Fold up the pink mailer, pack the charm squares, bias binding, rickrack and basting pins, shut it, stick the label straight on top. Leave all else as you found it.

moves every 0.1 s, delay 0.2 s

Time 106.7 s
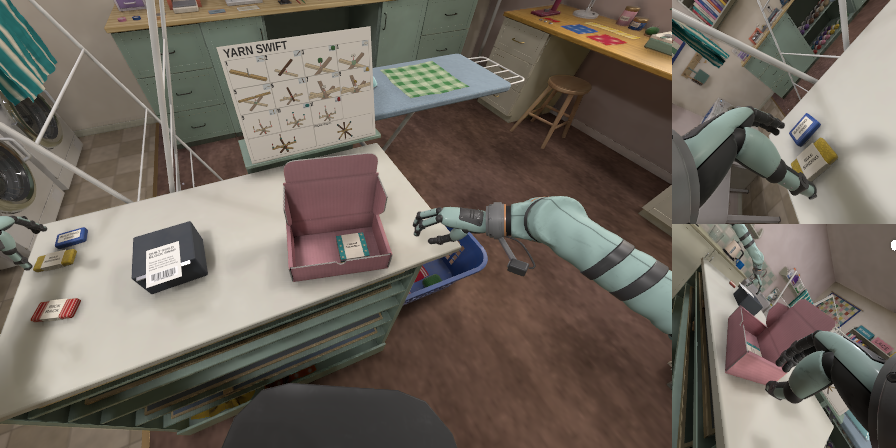C552 R544612332456588517418453532024t513521604i518557605m504558605e620584257 L335620331498600507532507405081t513509604i518412605m503414606e364566236

hold
hold
hold
L492500498500502500500
L484502496500503500500
L488501497
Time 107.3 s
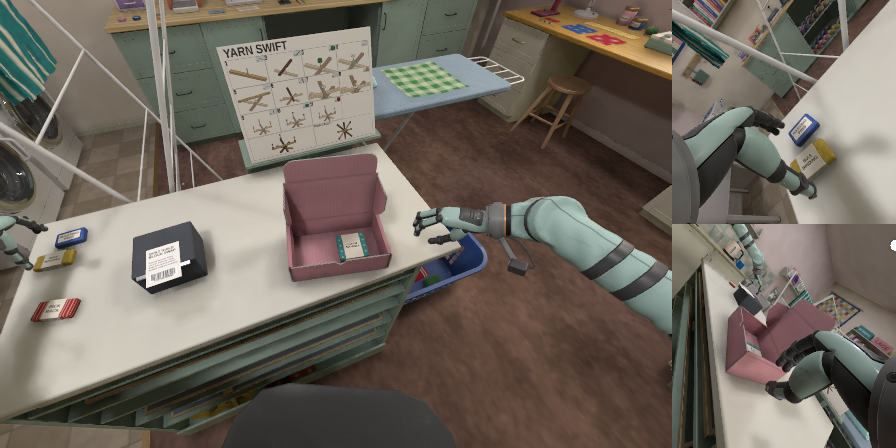C552 R544612332456588517418453532024t513521604i518557605m504558605e620584257 L335620331498600506531507405081t513509604i518412605m503414606e364566237

hold
hold
hold
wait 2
L500498498
hold
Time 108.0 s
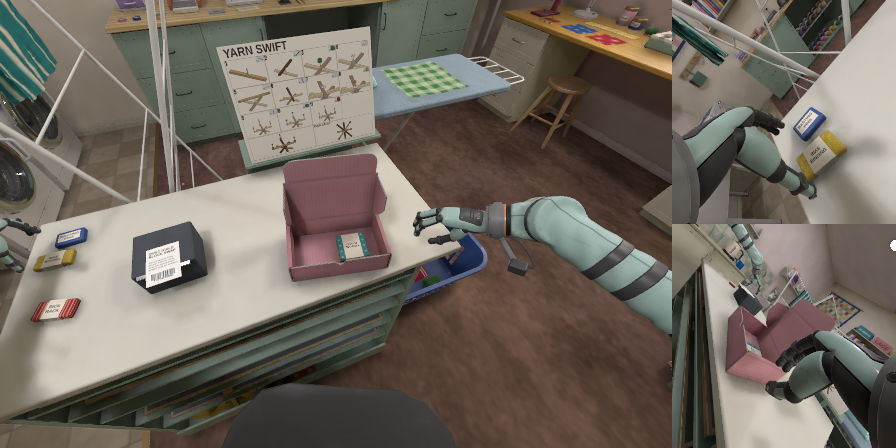C552 R544612332456588517418453532024t513521604i518557605m504558605e620584257 L330621330499600507529507405081t513509604i518412605m503414606e365568238

L500497499
hold
L501498499
hold
L501500499t500492501i500507501m500504500
L501504499500499501500
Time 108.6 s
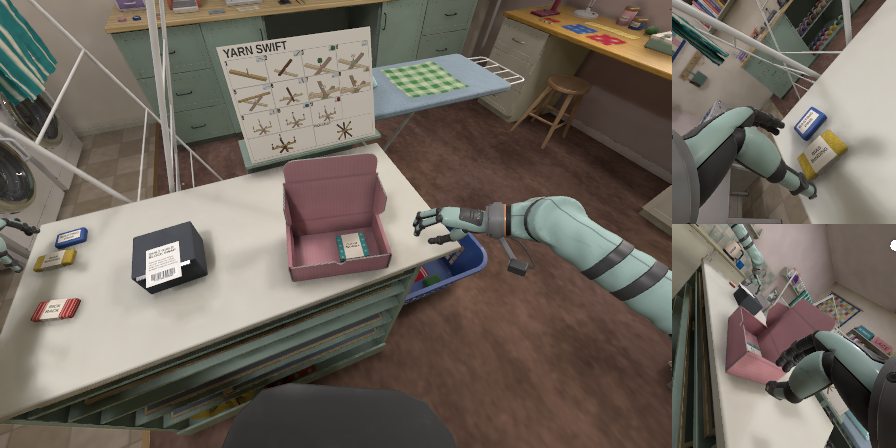C552 R544612332456588517418453532024t513521604i518557605m504558605e620584257 L330621330499600507529507405081t513509604i518412605m503414606e365568238

L501507498500498501500
L501507498500498500500t500496500i500504500m500504500
L501507499500498500500t500496500m500504500
L502508499t500496500i500503500m500504500
L502508499500498500500t500496500i500503500m500504500
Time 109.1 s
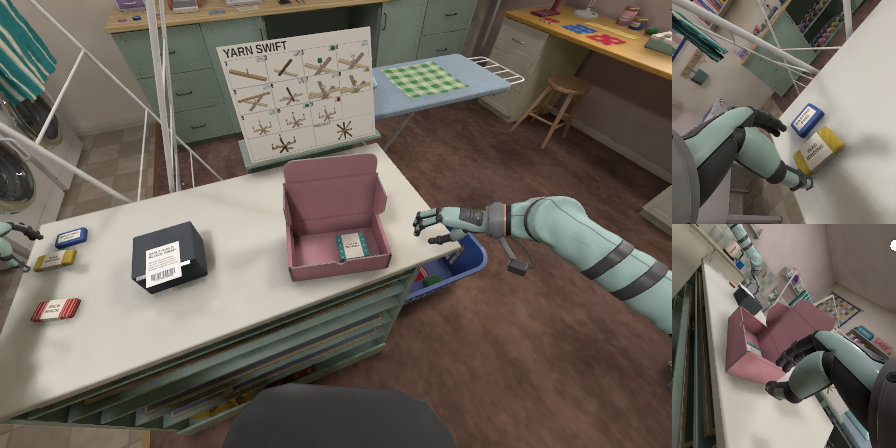C552 R544612332456588517418453532024t513521604i518557605m504558605e620584257 L330624330498600506531507405069t513500605i518420606m503418606e365570238

L501507499t500496500i500503500m500504500
L501509498500498500500t500496500i500503500m500505500
L501513498t500496500i500503500m500505500
L501512499t500496500i500503500m500505500
Lt500496500i500503500m500505500
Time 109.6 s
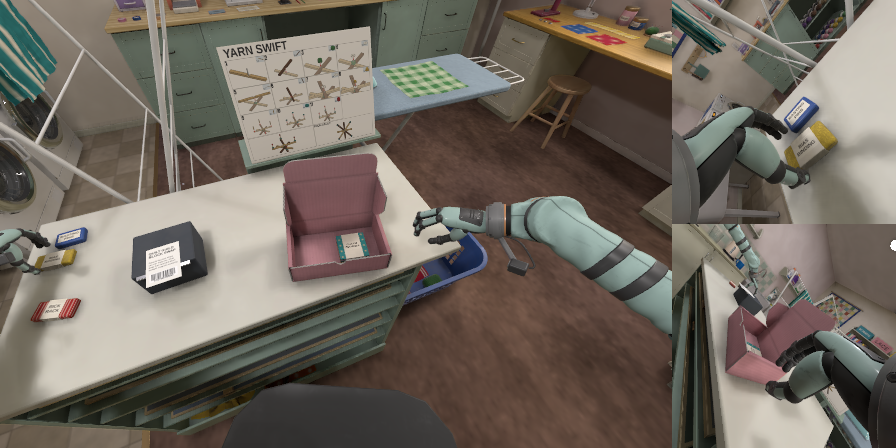C552 R544612332456588517418453532024t513521604i518557605m504558605e620584257 L330630329498600506535506406057t513495605i518425606m503424606e366573239

Lt500496500i500503500m500505500
Lt500496500i500503500m500505500
Lt500496500i500504500m500506500
Lt500496500m500506500
Lt500496500i500504500m500506500
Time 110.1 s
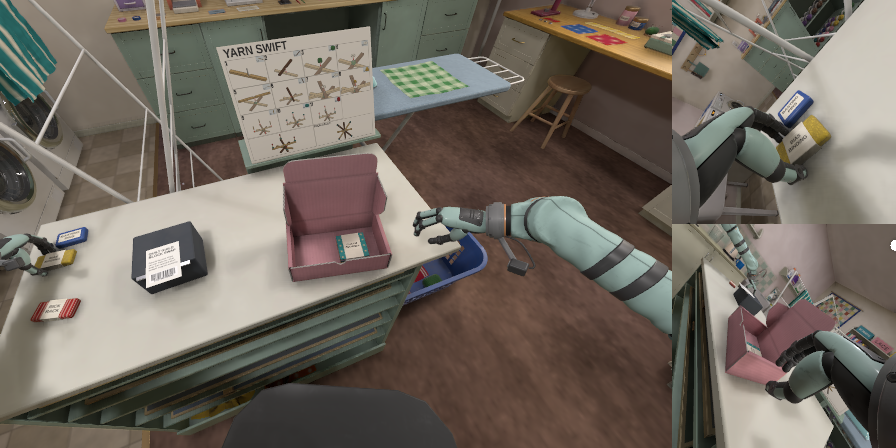C552 R544612332456588517418453532024t513521604i518557605m504558605e620584257 L331634329498600506535506407046t513489605i518429606m504432606e367575239

Lt500500499i500505500m500503500
Lt500501500i500505500m500500499
L503491499i500506500
L507477499501501500500i500506499
L516468499501503500500i500504500
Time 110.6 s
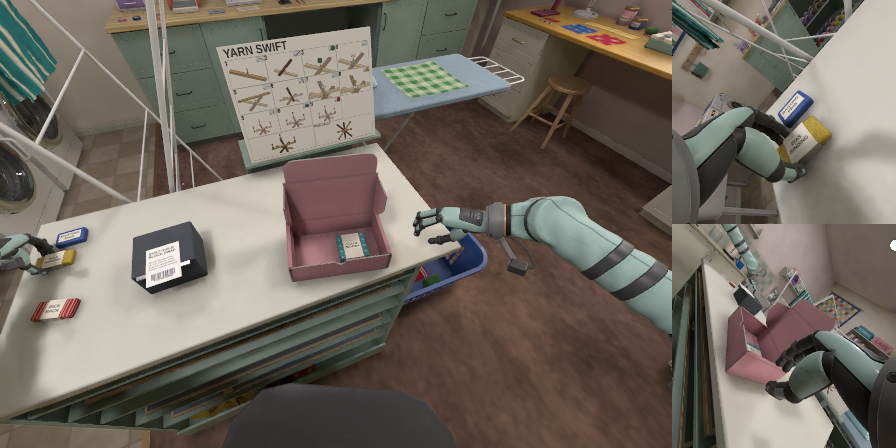C552 R544612332456588517418453532024t513521604i518557605m504558605e620584257 L331634329498600506535506407039t513488604i518436606m503437606e367575239

L529464499500506500500t500492499i500504499m500502500
L541466499500506500500t501485498i500507499m500504500e495477487
L551471498500505500500t501481497i500510498m500506499e497482487
L556475497500504499500i499511497
R501499499 L559479497500503499500t502482497i499513497m500507499
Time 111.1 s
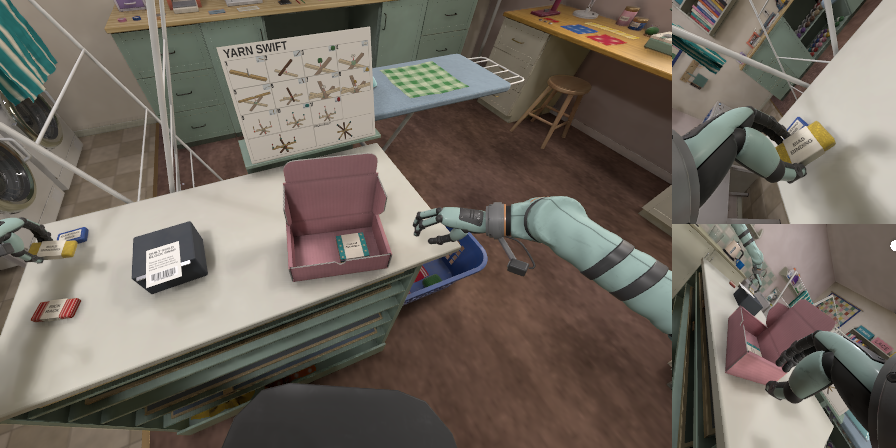C552 R544612332456588517418453532024t513521604i518557605m504558605e620584257 L340620330498600507529507405037t512488605i518439606m504437605e364564233

L561482497
L561485496499502499500m500506498
L561489496
L563494496500502499500
L563497497
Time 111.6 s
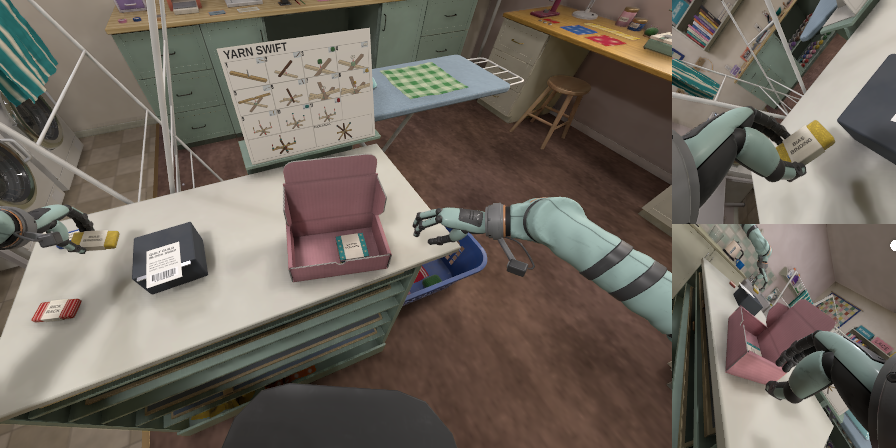C552 R544613332456588517418453532024t513521604i518557605m504558605e620584257 L374609329498600507524507403035t513487605i518439605m503439606e363557231

L562498498500502499500e503509531
L562498501500503499500e506523536
L562498505e512535544
L562498509500502500500e520541551
L562498511500503500500
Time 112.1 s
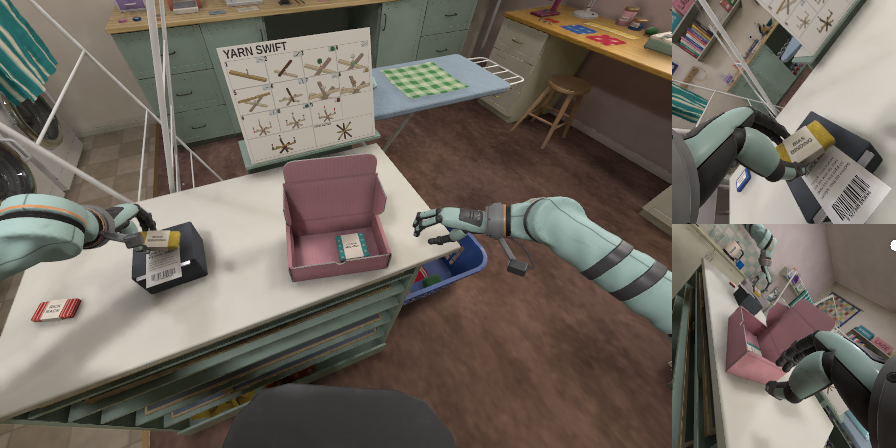C552 R544613332456588517418453532024t513521604i518557605m504558605e620584257 L408608328498600507521507402035t513487605i518439605m503439605e364560246

L561501506
L558506497
L556509488
L555512481501501499500
L556510480
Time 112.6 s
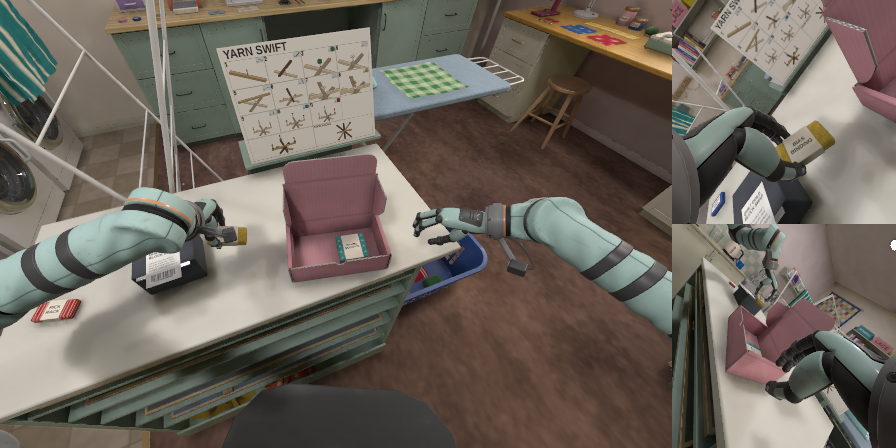C552 R544613332456588517418453532024t513521604i518557605m504558605e620584256 L441609331498600506518507402035t513487605i518439605m503439605e380581272

L557505486502502500500
L555502497502502500500
L550502510
L536508520499500499500
L518517525498500499500
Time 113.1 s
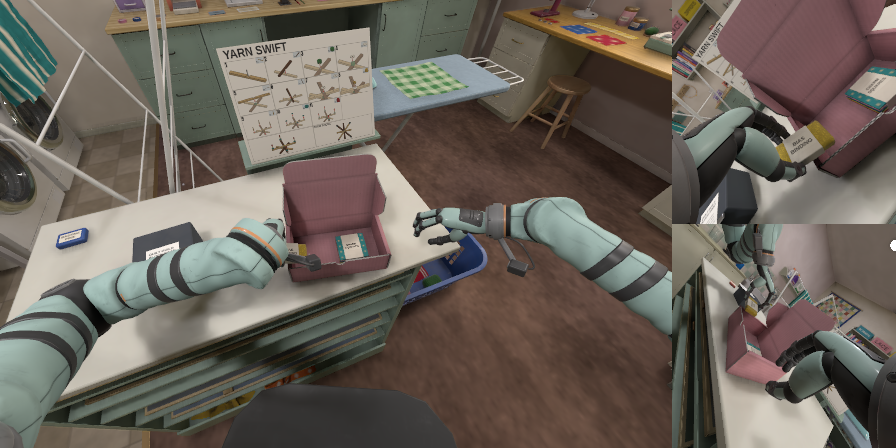C552 R544613332456588517418453532024t513521604i518557605m504558605e620584257 L472614325498600509516509402035t513487605i518439605m503439605e406597287

L504525521
L498530510t500482496e494498500
L497529502
L498523500
L498514500
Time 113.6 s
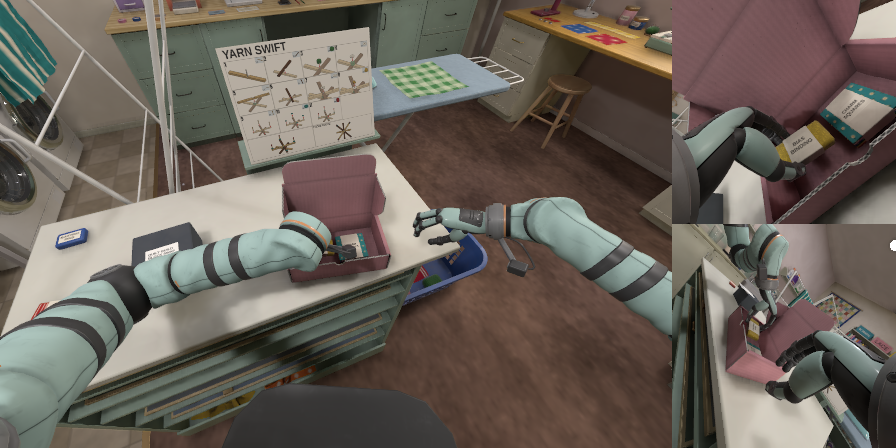C552 R543613332456588517418453532024t513521604i518557605m504558605e619584256 L483624334499600507516507402035t513487605i518439605m503439605e415596292

hold
L499500499
hold
hold
hold
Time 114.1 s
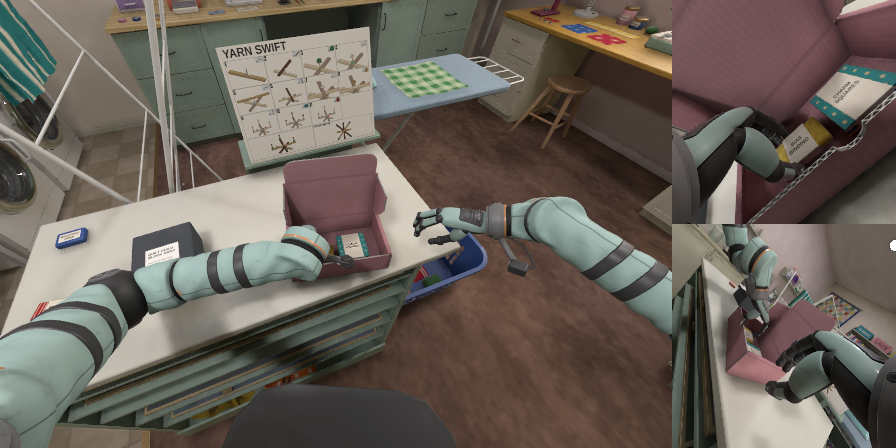C552 R544613332456588517418453532024t513521604i518557605m504558605e620584256 L483632334499600507516507402035t512486604i518439605m503438605e414597290

hold
L498500499
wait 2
Lt502482496
hold
Lt502486498i500509498m500504499
Lt500495500i500503500m500502500
Lt500501500i500499500m500499500
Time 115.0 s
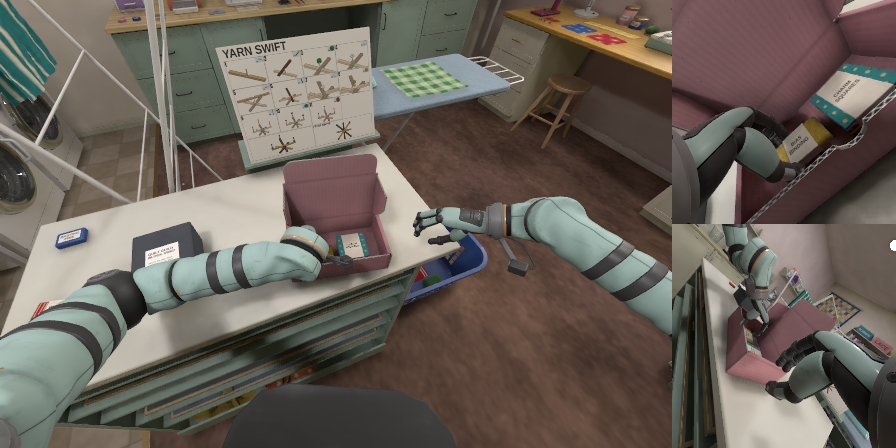C552 R544613332456588517418453532024t513521604i518557605m504558605e619584256 L482633334499600507516507402035t512486604i518439605m503438605e413597290

Li500499500m500499500
Lt500501500i500498500m500498500
Lt500502500i500498500m500497500
Lt500505500i500493500m500494500
Lt500510500i500488500m500489500
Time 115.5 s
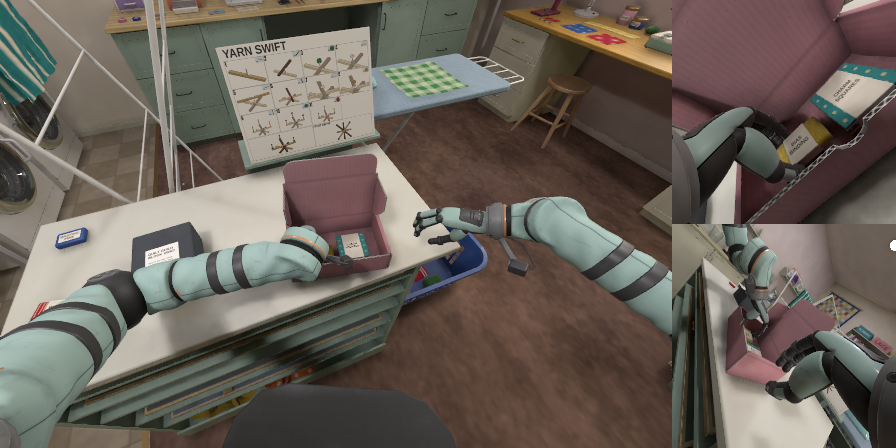C552 R544613332456588517418453532024t513521604i518557605m504558605e620584256 L482633334499600507516507402039t512489604i518437606m503437606e413597290

Li500488500m500489500
Lt500505500
hold
hold
L499498499
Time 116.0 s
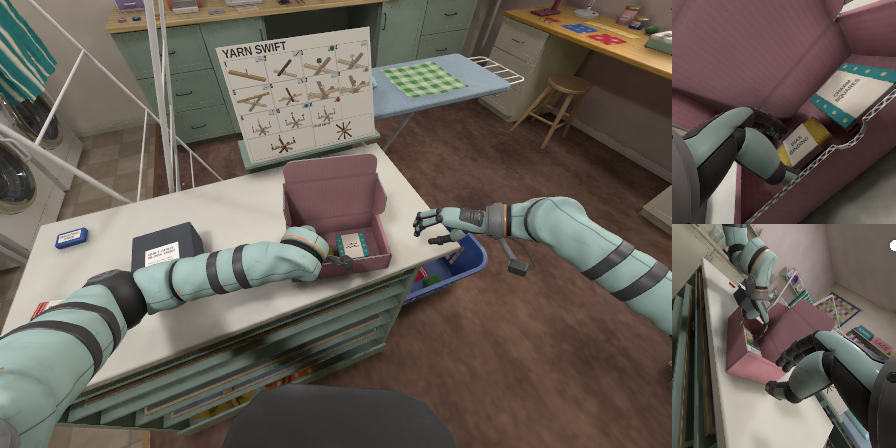C552 R544613332456588517418453532024t513521604i518557605m504558605e620584256 L482633334499600507516507402062t512498605i518424606m503424606e414597290

L499495499
L499490499
L500478498
L500467496e504494507
L499464487
L496468478502500501500
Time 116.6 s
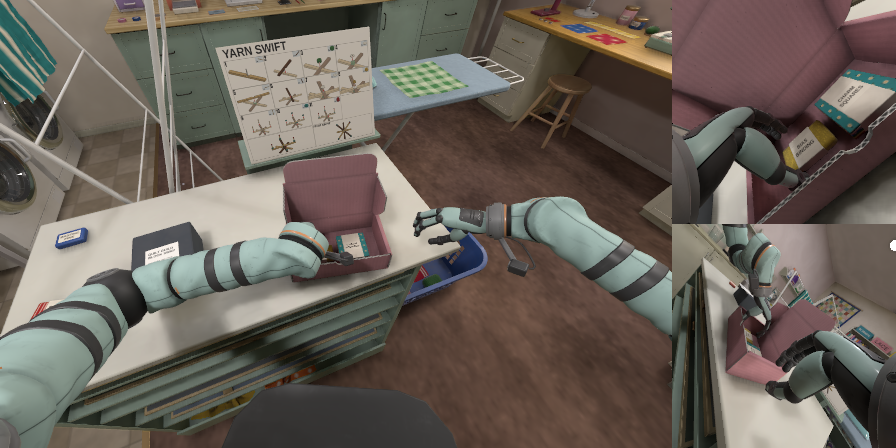C552 R544613332456588517418453532024t513521604i518557605m504558605e620584256 L482628334499600507516507402062t512498604i518423606m503423606e414597291

L483478473
L468487474502500501500
L454491487
L445492502e444474483
L442490514499501500500e442465481
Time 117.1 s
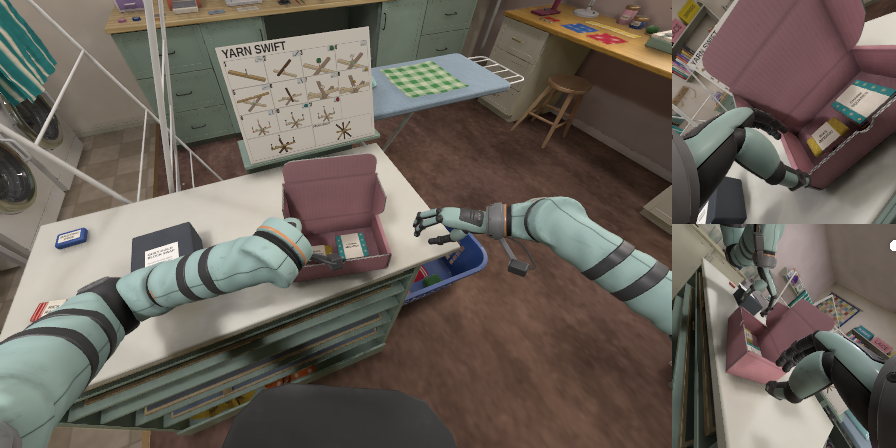C552 R543612332456588517418453532024t513521604i518557605m504558605e619584256 L475614324499599510515510402062t512498605i518423606m503423606e409599287

L444489520e448464476
L444489519e455465471
L443489514500501501500e460466466
L442493503
L441496493500501500500
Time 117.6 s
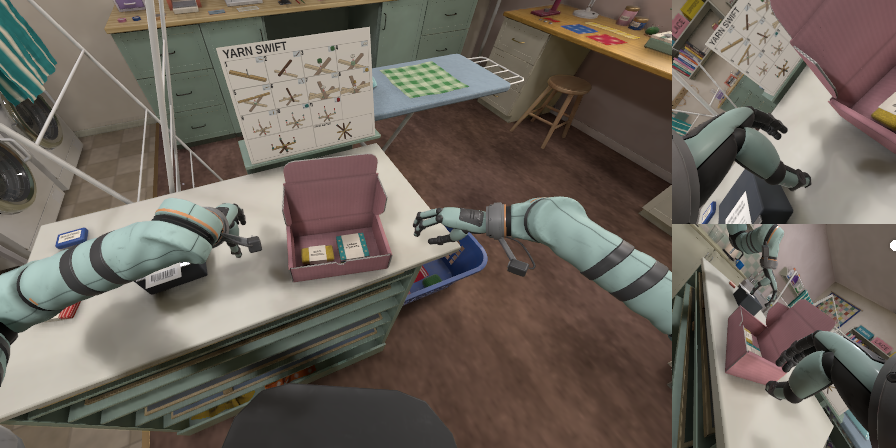C552 R544613332456588517418453532024t513521604i518557605m504558605e620584256 L449610330499600510514510401062t512498605i518423606m503423606e381582274

L441498486500501499500
L443498483499501500500
L454498482500501500500
L466499481500501500500e497454469
L472500480499502500500e498486465
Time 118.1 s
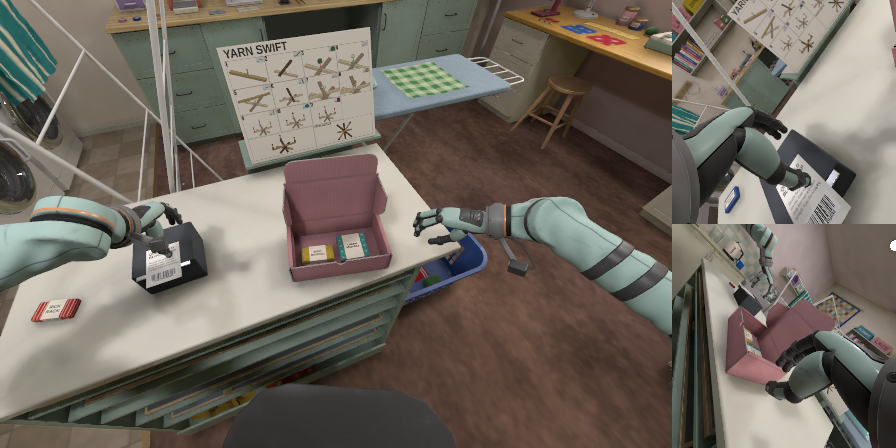C552 R544612332456588517418453532024t513521604i518557605m504558605e620584257 L413607328499600509512509401062t512498605i518423606m503423606e364556248

Re500501500 L467500474e498517450
Re500501500 L456499466e502525437
L449501464500500500500
L448505467499501501500e510517449
L448513475499501501500e510518465
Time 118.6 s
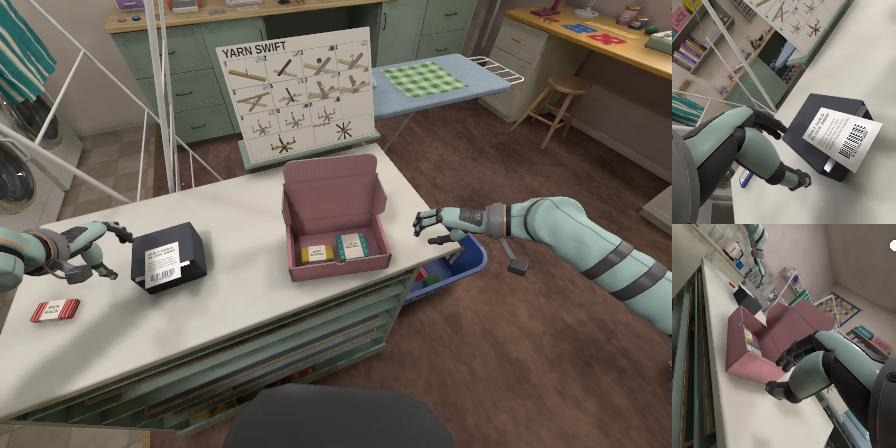C552 R544613332456588517418453532024t513521604i518557605m504558605e620584256 L396607317500600508509508401062t512498605i518423606m503423606e363551222

L447520484499501500500e506510481
L445523490499501501500e503506493
L445522491499501501500e501508500
L462515492500501501500e501508500
L485505495
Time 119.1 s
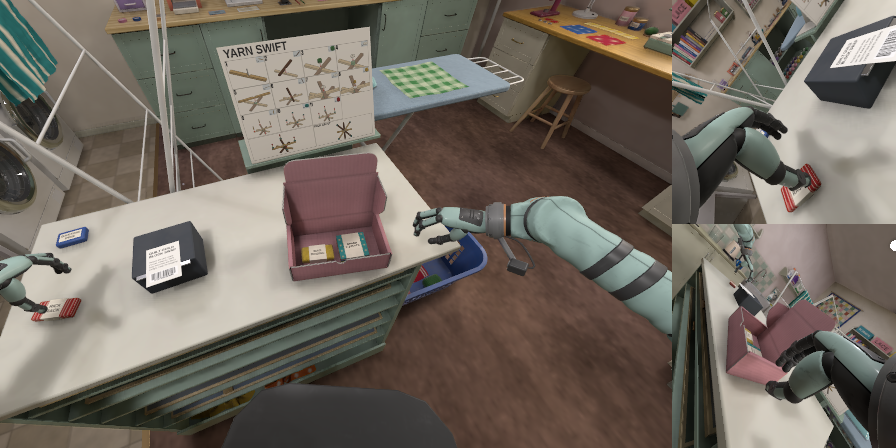C552 R544612332456588517418453532024t513521604i518557605m504558605e620584257 L363616304500600507507507400062t512498605i518423606m503423606e367557206

hold
hold
hold
hold
L501498500
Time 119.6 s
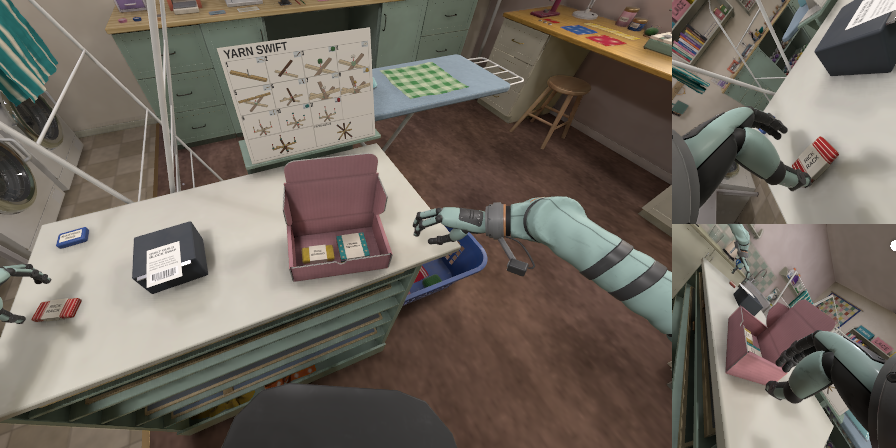C552 R544613332456588517418453532024t513521604i518557605m504558605e620584257 L353620302500600507506507400062t512498605i518423606m503423606e367560206

L502498500
hold
hold
L500511499500499500500t501499500m500501500
L499525499500498500500t501495500i500503500m500505500
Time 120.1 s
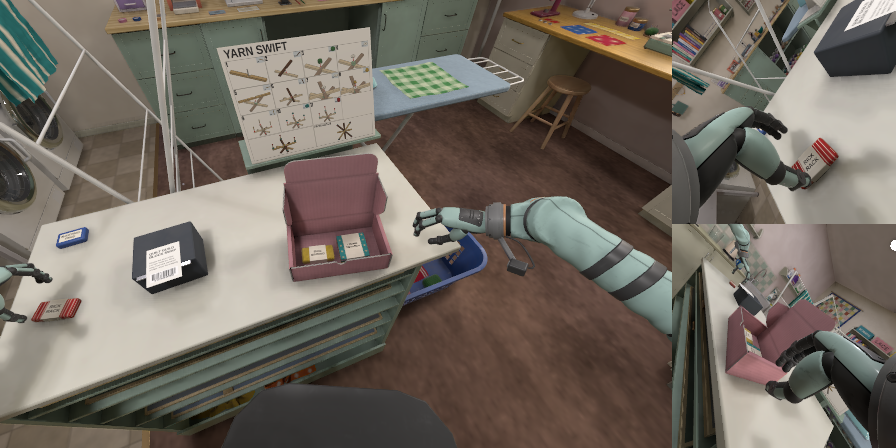C552 R544613332456588517418453532024t513521604i518557605m504558605e620584257 L354620302500600507506507400062t512498605i518423606m503423606e367559206

L499529500
L499526500500499500500t500495500i500503500m500505500
L500516499t500495500i500503500m500505500
Li500503500m500505500
L501498499t500496500i500503500m500505500
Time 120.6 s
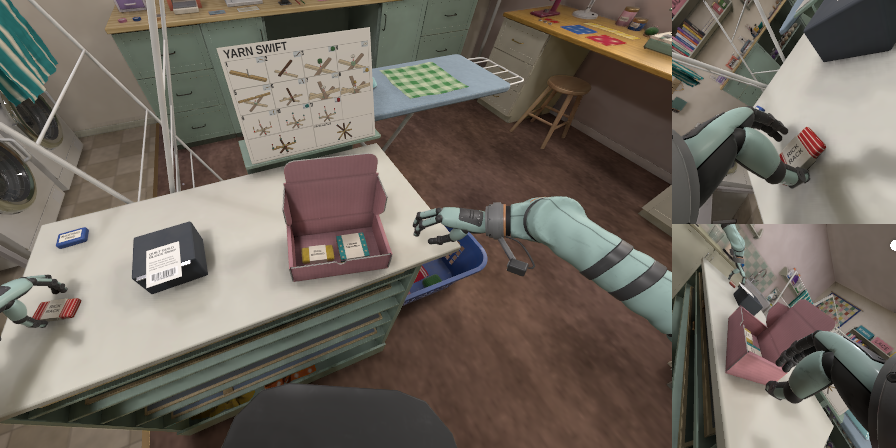C552 R544613332456588517418453532024t513521604i518557605m504558605e620584257 L353632302500600507508507401054t513494605i518426606m503428606e368566208

Lt500496500i500503500m500506500
Lt500496500i500504500m500506500
Lt500496500i500504500m500506500
Lt500496500i500504500m500506500
Lt500501500i500505500m500501500
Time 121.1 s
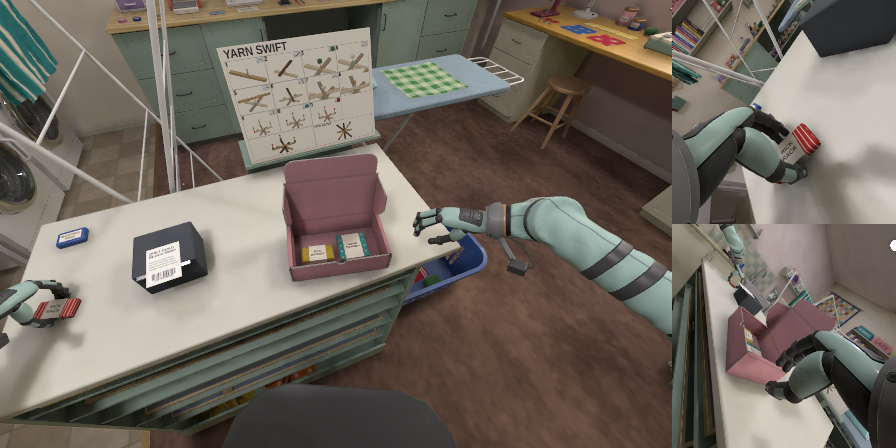C552 R544613332456588517418453532024t513521604i518557605m504558605e620584257 L353634302500600507508507401042t513489604i518431606m503436606e368567209

L501496499i500505500m500500499
L504485500i500506500
L509472501500499500500i500506500
L521466503500498500500i500507500
L532465506500498500500t500493500i500504499m500502500
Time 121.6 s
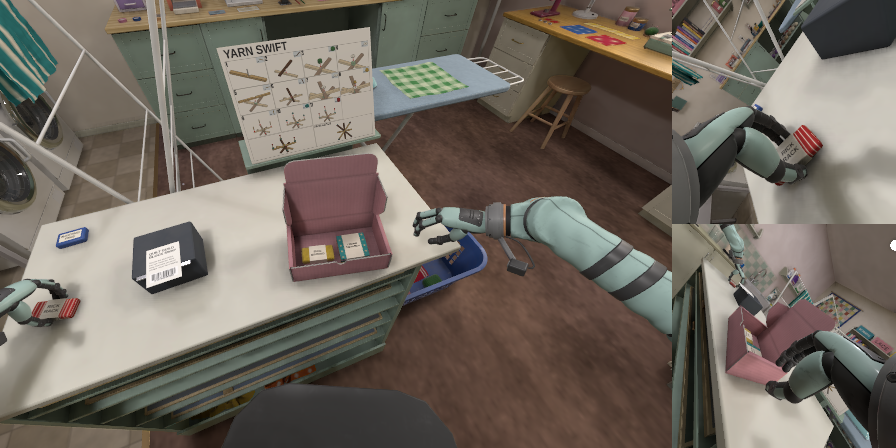C552 R544613332456588517418453532024t513521604i518557605m504558605e620584257 L354633302500600507508507401039t513489605i518437606m503438606e368566208

L541466508500498500500t501485498i500506498m500504499
L547467509t501479497i500509497m500505499
L550471511500499499500t501482497
L550478515500499499500t501482497i499512497m501506499
L550486524
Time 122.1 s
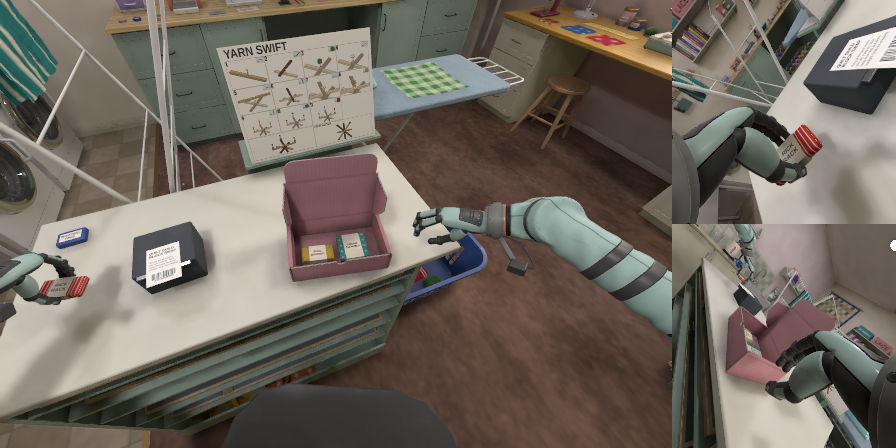C552 R544613332456588517418453532024t513521604i518557605m504558605e620584257 L369615306499600507511507401036t513488605i518440606m503440605e366557209

L549494530t502482497
L544498530500499499500e495481559
L539498527e500487555
Re500501500 L540497523500499499500e503512548
L547498520e507541546
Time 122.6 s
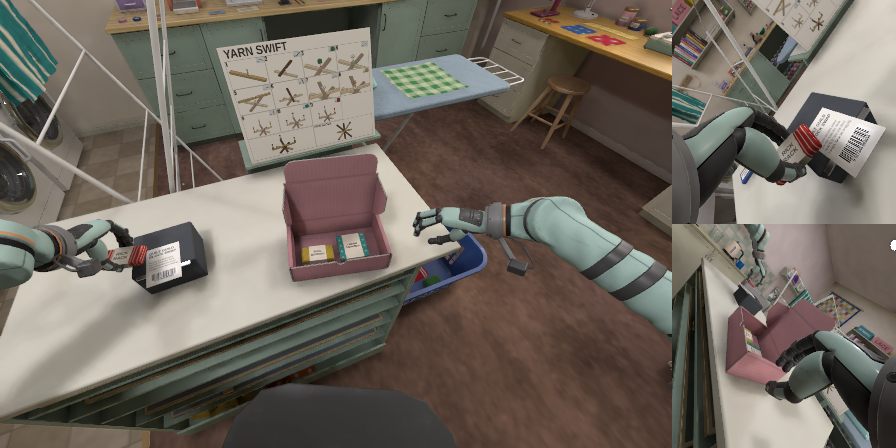C552 R544613332456588517418453532024t513521604i518557605m504558605e620584257 L399608320499600506513507401035t513487605i518440605m504440605e362550232

L555498517
L559498514501500500500
L560499510
L560501504
L558503495501500500500
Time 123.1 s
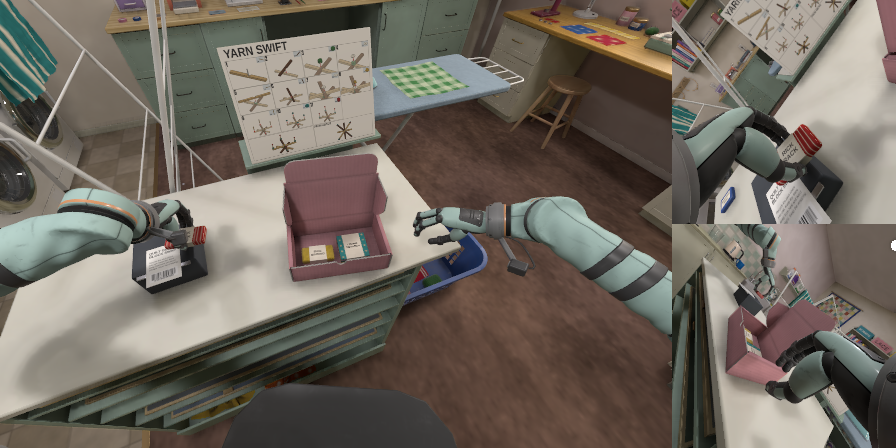C552 R544612332456588517418453532024t513521604i518557605m504558605e620584257 L426608331499600507515507401035t513487605i518440605m504440605e369568260

L556506486502499500500
L555508482
L555509482502500500500
L555508488
L554506500
